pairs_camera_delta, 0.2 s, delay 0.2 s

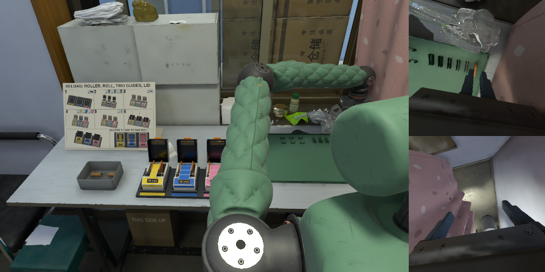R 861 -167 997, 4 83 55, 100 0 -7, 110. L 623 -56 1184, 4 83 56, 100 0 -8, 15. Base. Camera 726, -4 -83 -56

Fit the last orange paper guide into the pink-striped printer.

R: position x=+0 y=+0 z=+0 | L: position x=-1 y=+4 z=+3 | base forward=+0 left=+0 turn_left=+0.0
